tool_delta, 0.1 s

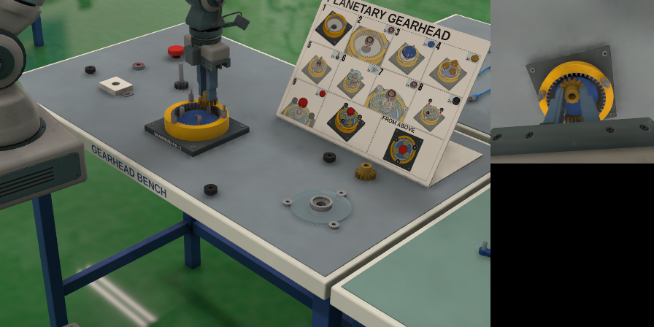R -76 758 1609, 1 100 0, 58 0 -81, 21. Base. Camera 843, 0 50 86, 100 -1 0

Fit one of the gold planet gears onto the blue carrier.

R500500507500500499479 B500500500
